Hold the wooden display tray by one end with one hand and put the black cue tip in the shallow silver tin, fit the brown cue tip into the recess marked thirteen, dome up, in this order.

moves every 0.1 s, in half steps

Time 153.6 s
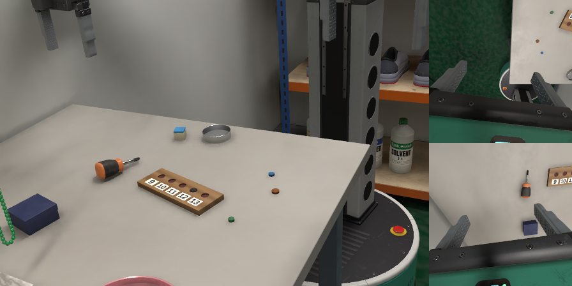C527 R426559480499600500577500437110e416507574 L546549413500600501423499564110e636490438

R499498503500500500475 L499498503500500500460
R506508499499508498500 L492504506500500500460
R515522490494522494500 L481514510500500500460
R523532483494532492500 L466528514500500500460
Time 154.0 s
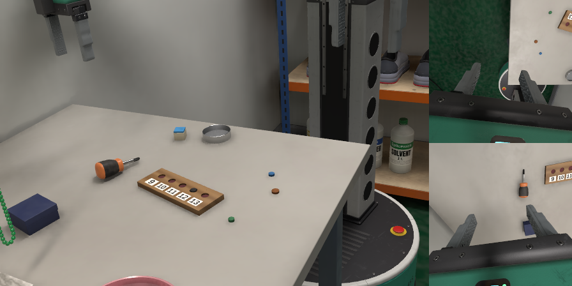C527 R428562479502600497571497429085e416509573 L544552414500600501423499564056e635490437

R525536482493536490500 L455538517500500500460
R525534482493536490500 L448544521500500500479
R524534485494536489500 L444546523
R525534484494536489500 L442546522498500501500
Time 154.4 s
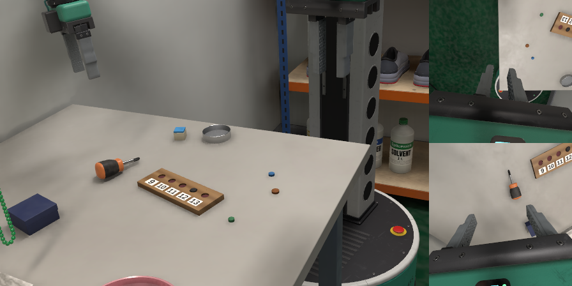C527 R433570474508599492549489414085e418515572 L533561418500600501423499564024e625495435

R525536484496536488500 L442548522
R525534482496534488500 L442548522e439522492
R525534482495534487500 L442548522e435520494
R525532482495536487500 L442546522
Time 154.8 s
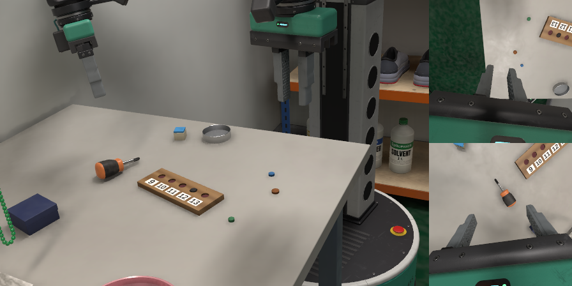C527 R439578470514598486525483405085e421521571 L520572422500600501423500564024e613499433

R524534485498536488500 L443546524
R523534483498534488500 L444548523
R525534482497534486500 L443548521
R525532482499534485500 L443548521
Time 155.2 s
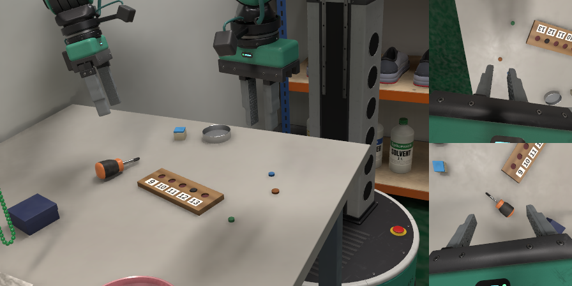C527 R443585466520596481498481402085e425527570 L508583426500600501423499564024e601505434

R525534484499534485500 L442548522
R526534481499532485500 L442548522
R525534482500534484500 L443548524e431526515
R525532482502534483500 L443546521
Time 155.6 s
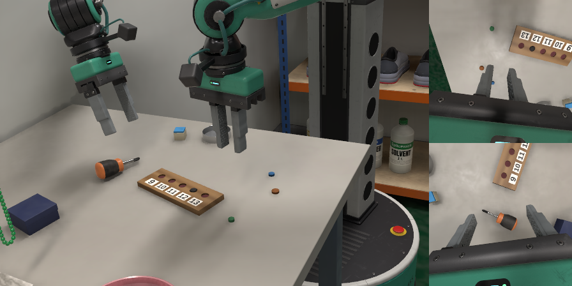C527 R448593462526594476472483406085e429533569 L496593431500600501423500564024e587512436

R525532484502532483500 L443546521498500501500
R525532482500532484500 L448546521
R525534482502532483500 L450542520
R527534483502532483500 L457536517
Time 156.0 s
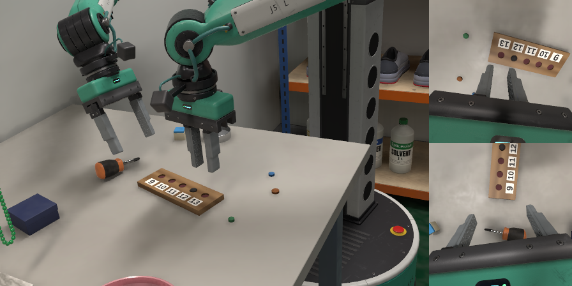C527 R453600457531590471449490415085e433539567 L485603435500600500423500564024e575518441

R525532484503532480500 L466528514
R524530485504530482500 L474520512
R519526485503526485500 L482514509
R515518490501518490500 L489508506
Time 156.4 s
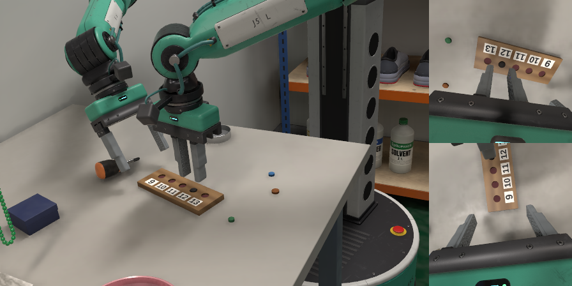C527 R458606454536587466432499427085e438544566 L480607436500600500423500564024e568521444

hold
hold
hold
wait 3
R502494504 L501496502
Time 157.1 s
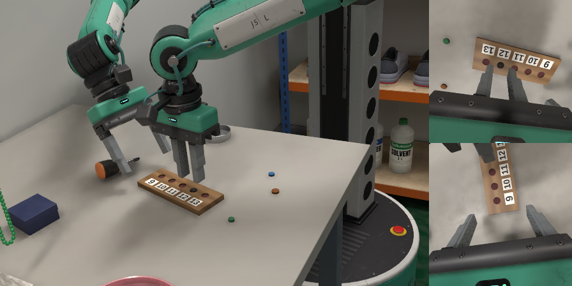C527 R458607454536587465431500428085e439544565 L479608436500600500423500564024e567521445

hold
hold
hold
R506514490 L502508504
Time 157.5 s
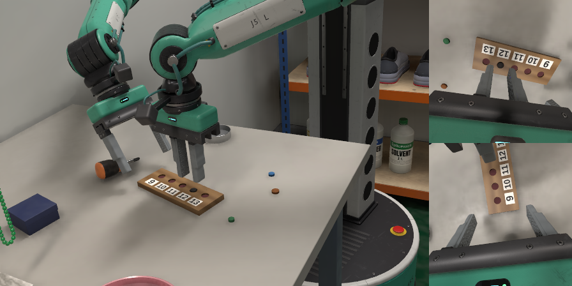C527 R458606454536587465431500428085e439544566 L479607436500600500423500564024e567521445

R510528481 L502518504
R513532482 L504522503
R510524490 L503518501
R508512498 L502510504
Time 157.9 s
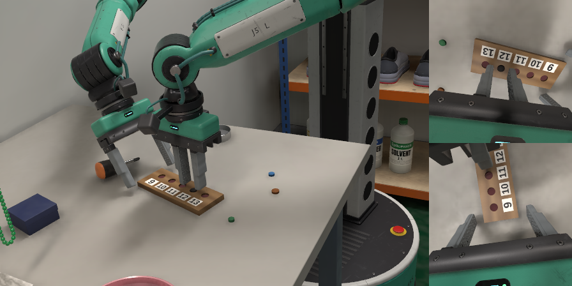C527 R460612450536587466431500428085e443546561 L479611436500600500423500564024e567523446

R503504501
hold
hold
hold
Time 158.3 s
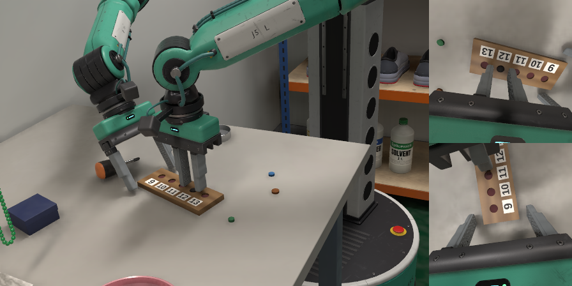C527 R460613450536587465431500428085e444546561 L479612437500600500423500564024e567524446

R501498502500500500460
R501498502500500500460
R501496502500500500460
R502496504500500500490
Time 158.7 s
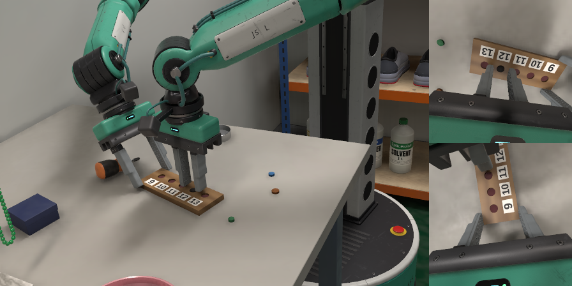C527 R460613450536587466431500428059e444546561 L479612437500600500423500564024e567524446

R502496504500500500490
R501498502500500500490
hold
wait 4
L500504500
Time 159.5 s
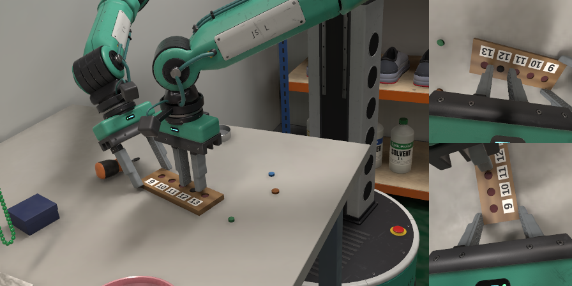C527 R460613450536587466431500428059e444546560 L479612437500600500423500564024e567524446

L500508500
L501508502
L501504502
hold
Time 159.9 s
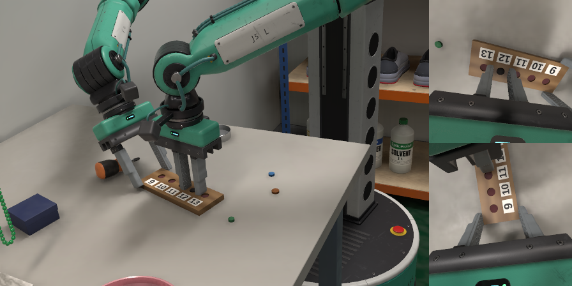C527 R460613450536587466431500428059e444546560 L479614436500600500423500564024e566525447

hold
L501500502499500498485
hold
hold
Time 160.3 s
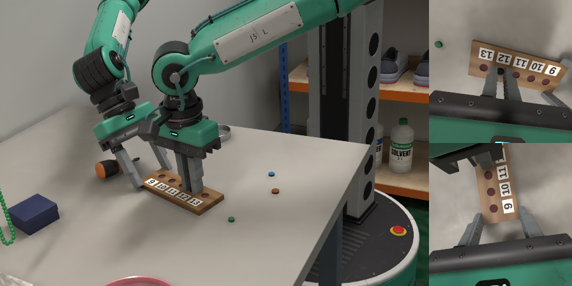C527 R460613450536587466431500428059e444546561 L479614436500600500423500564011e566525447

L503500501500500500497
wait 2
L503490501e495492498
L505482502e497486495
L517472507
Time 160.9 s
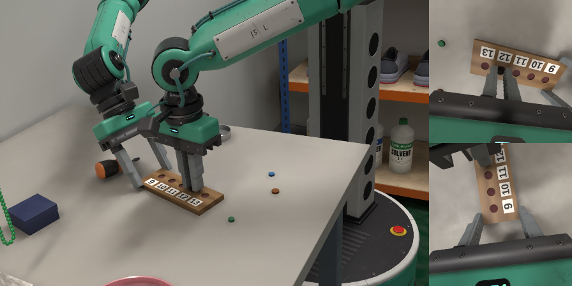C527 R460613450536587466431500428059e444546560 L480612436500600500423500564011e566523446

L535470518
L550478541
L553492569
L537500594500500500500
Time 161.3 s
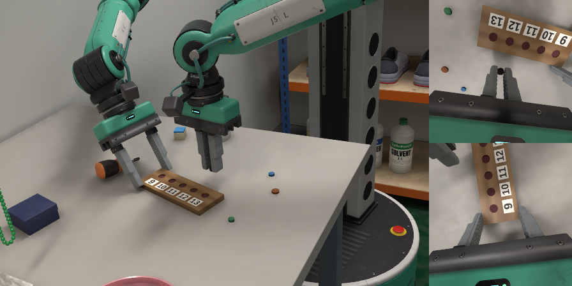C527 R460613450536587466431500428059e444546560 L489608447500600500423500564011e576521442

L514500606e502508504
L499500612e482510509
L496500611e475514513
L501502611e475520516
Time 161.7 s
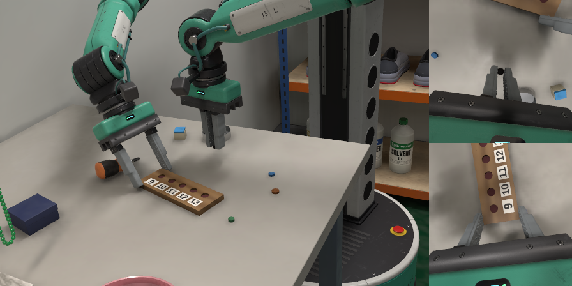C527 R460613450536587466431500428059e444546560 L490609469500600500423501564011e575523443

L501500608e471520518
L499500596e474520519
L498500581e474516519
L500500559
